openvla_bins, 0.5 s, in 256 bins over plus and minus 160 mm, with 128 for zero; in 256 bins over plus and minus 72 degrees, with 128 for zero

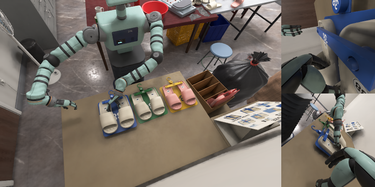R -455 93 858, 2 51 86, 100 -7 2, 40, tips 12 13 104, 17 66 105, 3 66 106. L -173 125 908, 26 96 13, 95 -28 17, 47, tips 12 -12 104, 19 -69 105, 4 -73 105. Base. Camera 1715, 0 -50 -86

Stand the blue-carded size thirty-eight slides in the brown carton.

128 128 128 128 128 128 125 128 128 128 128 128 128 128 128 128 128 127 127 128 128 128 101 129 129 128 128 128 128 128 128 128 128 128 128
